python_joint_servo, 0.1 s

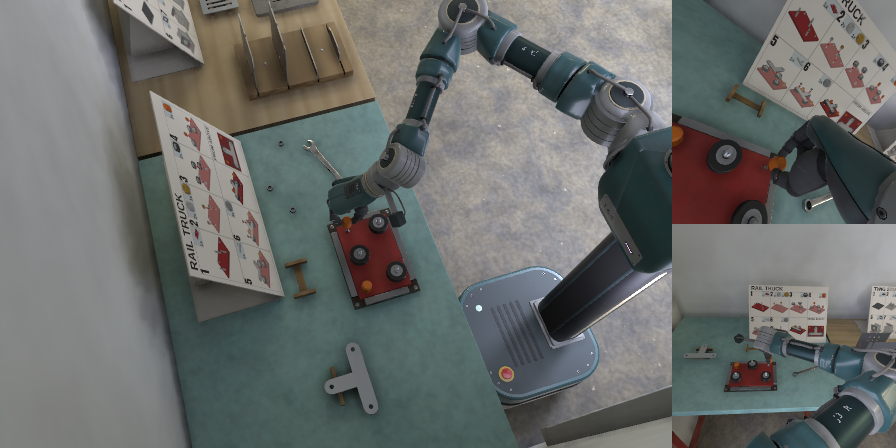R joints 87 62 -103 113 44 -64 77, 551 -233 71, 1 -1 -100, 98 -20 1, 9, tips 15 29 124, 16 60 126, 6 45 62, -10 42 57, -22 41 51. Torso joints 719. Base. Camera 731 291 1245, -12 -40 -91, -96 29 0
arm.servo_j([1.515, 1.081, -1.795, 1.975, 0.775, -1.109, 1.346])
arm.gripper.move(0.009)
arm.move_thumb(0.015, 0.029, 0.124)
arm.move_index(0.016, 0.060, 0.126)
arm.move_middle(0.006, 0.045, 0.062)
arm.move_ring(-0.010, 0.042, 0.057)
arm.move_little(-0.022, 0.041, 0.051)
torso.move(0.719)
base.move(0.000, 0.000, 0.000)

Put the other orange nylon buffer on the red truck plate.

arm.servo_j([1.491, 1.070, -1.799, 1.976, 0.749, -1.106, 1.372])
arm.gripper.move(0.000)
arm.move_thumb(0.017, 0.042, 0.120)
arm.move_index(0.018, 0.046, 0.121)
arm.move_middle(0.006, 0.045, 0.063)
arm.move_ring(-0.011, 0.043, 0.056)
arm.move_little(-0.022, 0.042, 0.051)
